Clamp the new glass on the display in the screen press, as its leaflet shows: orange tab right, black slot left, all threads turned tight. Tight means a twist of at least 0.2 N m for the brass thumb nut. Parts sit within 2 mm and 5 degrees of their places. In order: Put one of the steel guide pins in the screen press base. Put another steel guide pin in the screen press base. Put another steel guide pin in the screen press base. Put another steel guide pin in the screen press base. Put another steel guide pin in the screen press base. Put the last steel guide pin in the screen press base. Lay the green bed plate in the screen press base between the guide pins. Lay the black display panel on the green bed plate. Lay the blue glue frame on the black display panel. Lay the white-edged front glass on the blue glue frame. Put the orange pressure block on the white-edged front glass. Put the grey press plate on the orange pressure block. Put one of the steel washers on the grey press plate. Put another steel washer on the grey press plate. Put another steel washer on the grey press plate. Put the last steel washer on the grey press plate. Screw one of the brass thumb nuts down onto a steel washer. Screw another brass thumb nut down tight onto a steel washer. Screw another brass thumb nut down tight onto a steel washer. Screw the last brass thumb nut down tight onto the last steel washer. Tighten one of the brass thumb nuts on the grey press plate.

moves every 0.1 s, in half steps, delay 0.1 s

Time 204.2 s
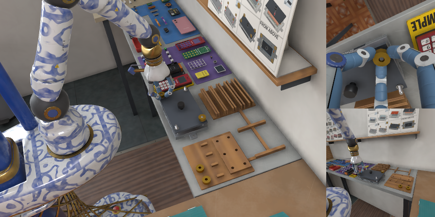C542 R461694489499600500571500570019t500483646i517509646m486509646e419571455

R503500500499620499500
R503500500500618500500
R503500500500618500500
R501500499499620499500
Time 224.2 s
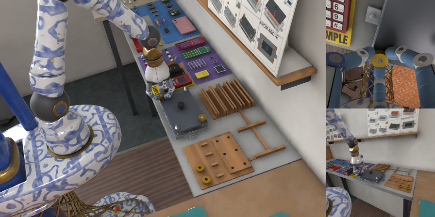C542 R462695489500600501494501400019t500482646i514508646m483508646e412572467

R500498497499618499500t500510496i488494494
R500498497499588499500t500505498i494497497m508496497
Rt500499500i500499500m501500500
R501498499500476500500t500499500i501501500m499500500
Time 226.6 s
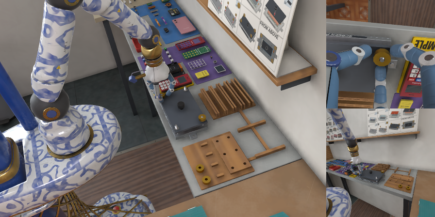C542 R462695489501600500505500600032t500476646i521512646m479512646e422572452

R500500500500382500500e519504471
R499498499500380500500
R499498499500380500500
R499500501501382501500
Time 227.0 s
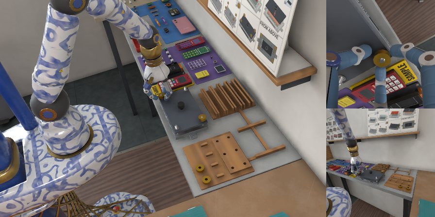C542 R462695489502600499427502568032t500476646i521512646m479512646e425573447

R500500503501382501500
R501500501500382500500t500504500i495497500m504498500
R500500500500382500500i492495500
R500500500501412501500t500504500i496498500m504498500
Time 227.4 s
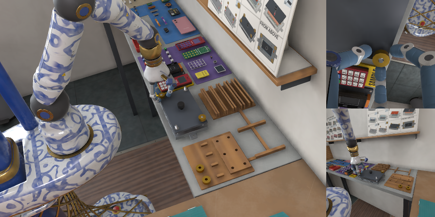C542 R462695489502600500403502476027t500478646i519511646m481511646e431575439

R500500500501460501500t500504500i499499500m502499500
R500500500500490500500t500504501i501500500m500501500
R500500500t500499500i499499499m501500499
Rt500503498i493495497m507496497
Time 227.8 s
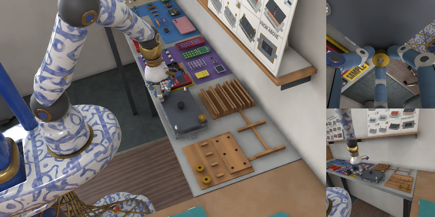C542 R462695489501600501414502450023t500482647i517511647m482510647e432576437

R500500500500524500500t500510494i485490492m515491492
R500500500500560500500t500517491i478487486m522487487
R500498500500586500500t500518491i477487485m523486486
R501498499499594499500
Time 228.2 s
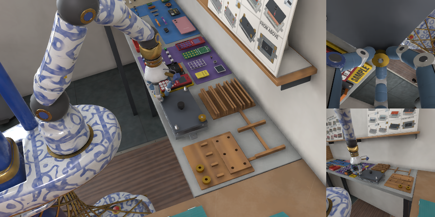C542 R461695489501600501405501468019t500483645i515509646m485510646e431575439

R501498499499594499500m521485486
R501498499500592500500
R501498499500592500500
R501498499499594499500
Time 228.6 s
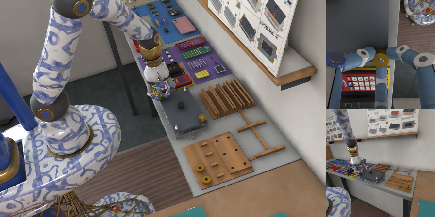C542 R461695489501600500406501535018t500483645i515509646m485510646e427573444

R501498499499582499500
R501498499500566500500i477487485m520483486
R501498499500556500500
R501498499500552500500
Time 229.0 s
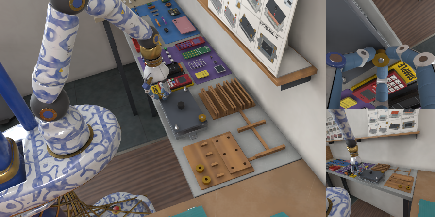C542 R461695489501600500442501581018t500483646i515508646m486511646e425572448

R501498499500552500500i476489485m518482487
R503498497500552500500
R503498497500552500500
R501498499500552500500i475490485m517481487
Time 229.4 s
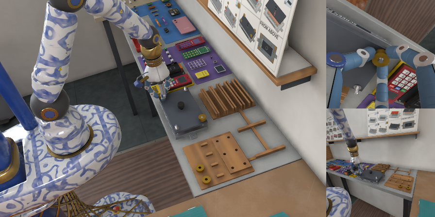C542 R461695489501600500477500597019t500483646i516508646m486511645e423572450

R500498497500552500500
R500498497499552499500i474491485m516480487
R501498499500544500500
R501498499500530500500
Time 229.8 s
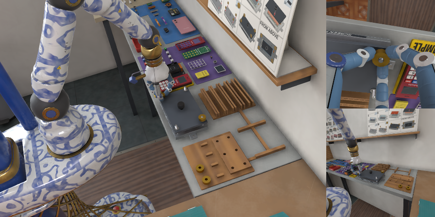C542 R461695489501600500515500599019t500483646i516507646m487511645e422572452

R500498497500520500500i473492485m515479487
R500498497500518500500
R500498497500518500500i472494485m514478487
R500498497500518500500
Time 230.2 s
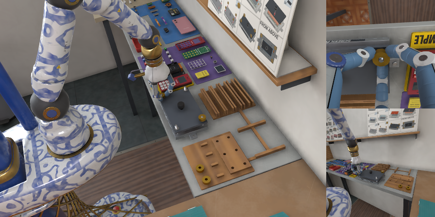C542 R462695489500600500532500595019t500483646i517507646m487511645e422572453

R501498499500518500500
R500498500500518500500t501516491i471494484m517488489
R500498500500518500500
R500498500500518500500t501517491m518490490
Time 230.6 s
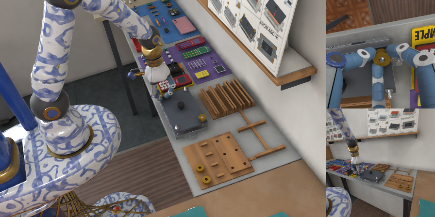C542 R461695489500600500543500590018t500484646i517507647m484504645e421571453

R500498500500518500500
R501498501500520500500
R501498501499520499500t501516491i470494483m518489489
R501498501499518499500
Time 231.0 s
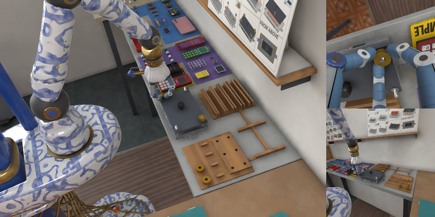C542 R461695489500600500554500584018t500484645i518508647m485505645e421571454

R501498501500518500500
R501498501500520500500t501516491i469495483m518490489
R501498501500520500500
R500500500500494500500t501516491i468496483
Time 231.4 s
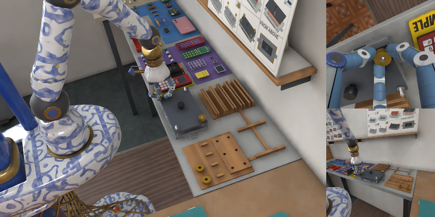C542 R461695489500600500564500576018t500484645i518507647m486506645e420571455

Rt501516491
Rt501515491
Rt502515492m518490489
Rt502515492
Rt501508496i481496492m511494495
Rt500501500i498500500m501499500
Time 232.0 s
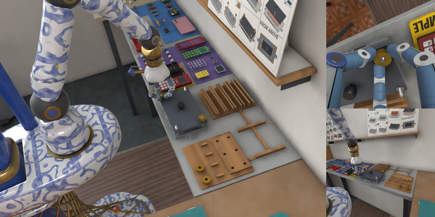C542 R461695489500600500562500579018t500485645i518508647m485506645e420571454

Rt500499500i500501500m499500500
Rt500499500i500501500m499501500
Rt500499499i500502499m498501499
Rt500498499i501502499m498501499
Rt500494500i503504499m495504500
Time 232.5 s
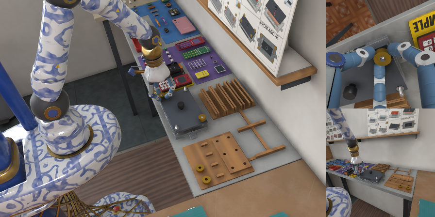C542 R461695489500600500562500578023t500482646i520508647m484507646e420571455

Rt500493501i502504500m496504501
Rt500495501i501502500m497504501
Rm498502501
R501486496500496500500i499500500m499501501
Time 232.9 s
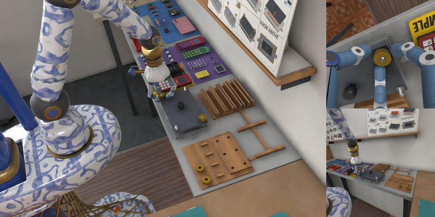C542 R461695489500600500562500578033t500475646i522512647m479511646e420571455

R504460490500492500500
R510450466500476500500
R522466430500452500500
R533486403500432500500
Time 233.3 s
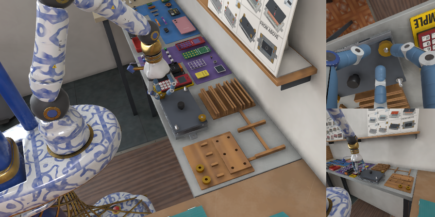C542 R462689486500600500556500583034t500475646i522512647m478512647e416569451

R537498393499424501500
R537500393499424501500
R537500390499424499500
R536498391499424499500
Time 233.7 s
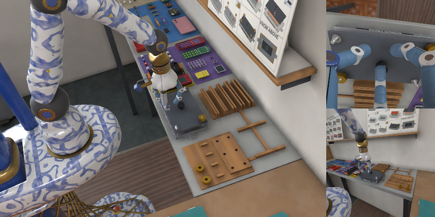C542 R470687464500600500506500600033t500475646i521512646m478512647e416568441

R536498391499422499500
R536500391499422499500
R536500391499422499500
R539500391497422500500
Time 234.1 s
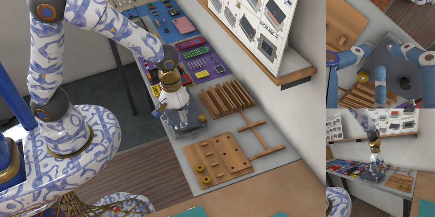C542 R478687440501600500452501588033t500475646i521512646m478512647e419569431

R539500391497424500500
R534508395499426499500
R531526406499432499500
R523542428499448499500e528536438
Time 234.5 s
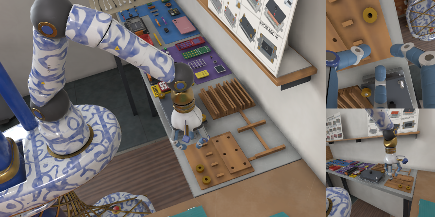C542 R486687417502600500413501549033t500475646i521512646m478512647e423573419

R514546461499472499500e524532451
R505536488
hold
R500504503
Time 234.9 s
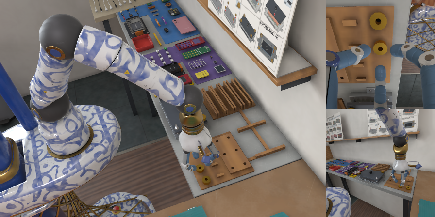C542 R490696407502600500404502526033t500475646i521512646m478512647e428579409

hold
hold
R500510500500498500500
R500520500e509512487
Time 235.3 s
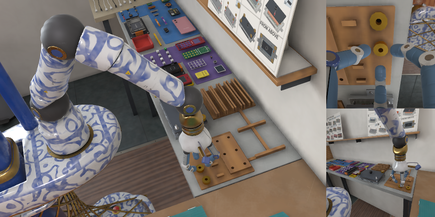C542 R490697407502600499404502527033t500475646i521512646m478512647e428579409

R501524501e511516483
R500524500e509514484
R500520500
R500516500
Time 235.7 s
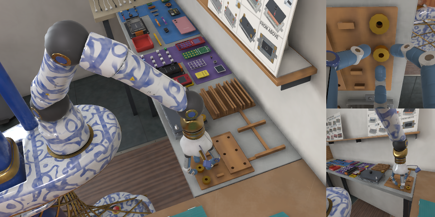C542 R490701407502600499403502526033t500475646i521512646m478512647e430582406

R500508500
hold
R500500500
Rt500502500i498499500m503499500
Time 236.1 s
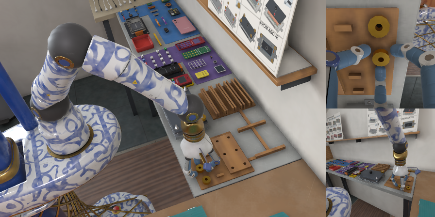C542 R490703407502600499403502526033t500475646i521512646m478512647e431583405

Rt500504500i496498500m505498500
Ri496498500
Rt500504500i496498500m505497500
Rt500504500i496498500m505497500
Rt500504500i496497500
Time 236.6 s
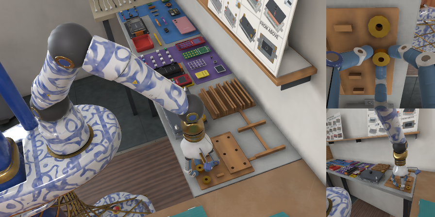C542 R490703407502600499403502526025t500479646i518510647m483510647e431583405

Rt500499500i499499499m501499499
R500502500t500504498i493496496m507496496
Rt500508496i488493493m513493493
Rt500512495i484492492m516491492
R500494500m515492492
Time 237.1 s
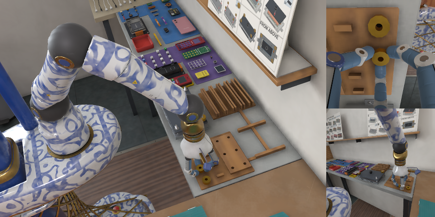C542 R490703407502600499403502526020t500481646i516509646m485508646e431583405

R500470500
R500440503
R499420518500496500500
R497416541500490500500
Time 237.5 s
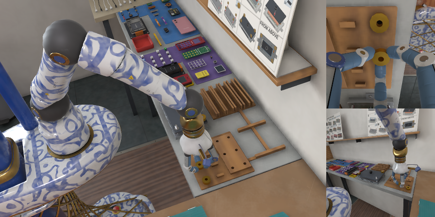C542 R490697408502600499403503526019t500482646i516509646m485508646e428580407

R496442572501480501500
R495476596501474501500
R494494609500472503500
R494498612501472501500
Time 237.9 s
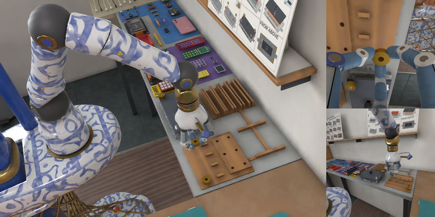C542 R489685422503600500401503513019t500482646i516509646m485508646e422574414

R493500611501472501500
R494500609500472500500
R495500611500472500500
R494500612501470501500
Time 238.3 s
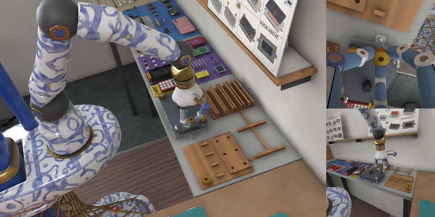C542 R487685445502600499400502493019t500482646i516509646m485508646e425574421

R494500609501472501500
R494500612503472500500
R494500612501472499500
R494500609500472500500m515494492
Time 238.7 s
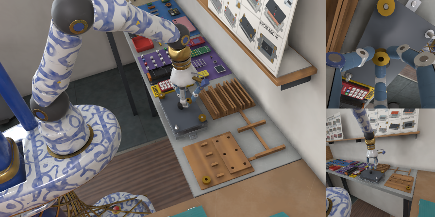C542 R486685469501600500404501472019t500482646i516509646m485508646e431576429

R494502606500472500500
R494508598503474500500
R497518565503482500500
R498526531501492499500
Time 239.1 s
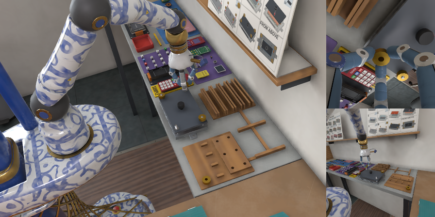C542 R484686492501600500412501453019t500483646i516509646m486509646e439581438

R500520508
R499508501
hold
hold
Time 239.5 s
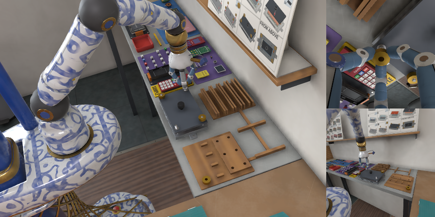C542 R484690496501600501413501450019t500483646i516509646m486509646e441583441

hold
R499502501
R497506500
R497508500
R500508500
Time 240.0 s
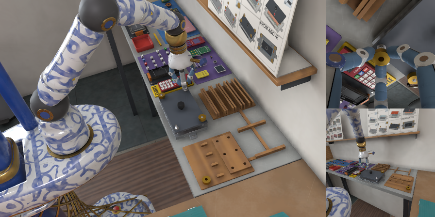C542 R484690496502600501413502450019t500483646i516509646m486509646e441583441

R500510500
R500510500
R500510500
R500510500
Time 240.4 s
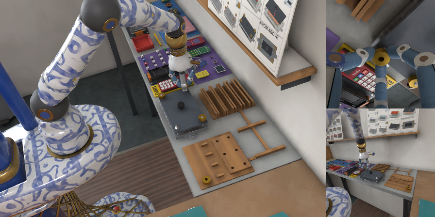C542 R484693496502600501413502450019t500483646i516509646m486509646e442584442

R500508500
R500500500
Rm514493493
R500500500
hold
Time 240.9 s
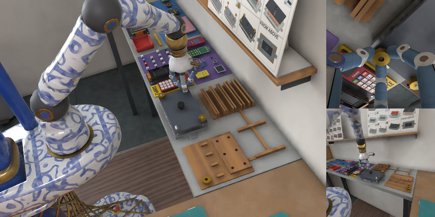C542 R484694496502600501413502450019t500483646i516509646m486509646e443585442

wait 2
R500500500500508500500
R501500499500548500500
R501502499500592500500i483492491
R501502496500616500500
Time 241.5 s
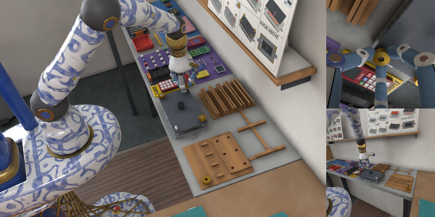C542 R484694496502600501404502471019t500483646i516509646m486509646e442584443

R500500497500620500500
R500500497500618500500
R500502497499620499500
R500502497499620499500
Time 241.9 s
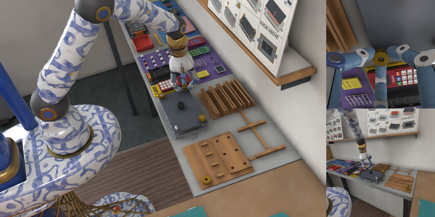C542 R484694496501600500417501555019t500483646i516509646m485509646e438582449

R500500497500618500500
R500500497500618500500
R499502499500618500500
R499502499500618500500
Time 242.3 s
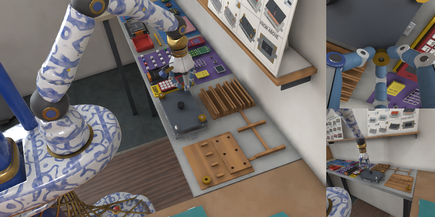C542 R484694496501600500490500599019t500483646i516509646m485509646e435580455

R499500499500618500500
R500500500499620501500
R500500500500620500500
R500500500500620500500
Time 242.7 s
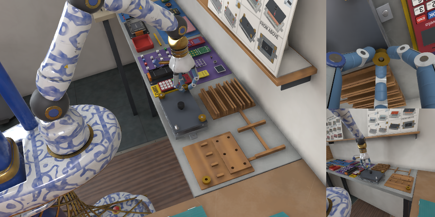C542 R484694496500600500570501572019t500483646i516509646m486509646e432580461

R500500500500618500500
R501500499500618500500
R501500499500618500500
R503500500500620500500
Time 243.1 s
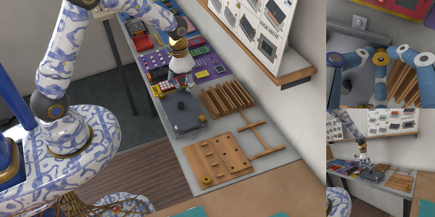C542 R484694496499600501600501493019t500482646i516509646m486509646e429580466

R501500501500620500500
R503500500499618499500
R503500500499618499500t501511495i484493492
R503500500499620499500
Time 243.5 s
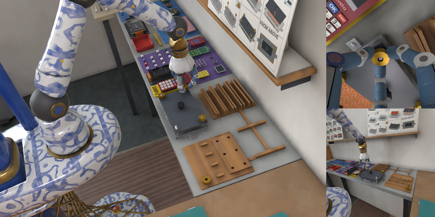C542 R484694496499600501558502419019t500482646i515509646m485508646e425580472

R503500500499620499500
R504500498499618499500
R503500497499618499500
R503500497499620499500
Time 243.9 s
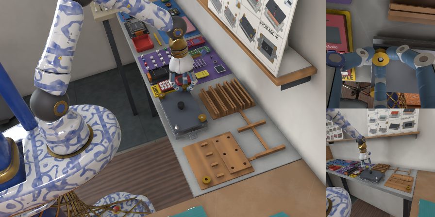C542 R484694496500600501474501403019t500482646i515509646m484508647e422582478

R503498497499612499500t500508496i489494494m512496494
R503498497499570499500t500503499i496498499m504498499
R504500496500514500500t500499500i501500500m499500500
R503500497500452500500t500498500i501500500m499500500
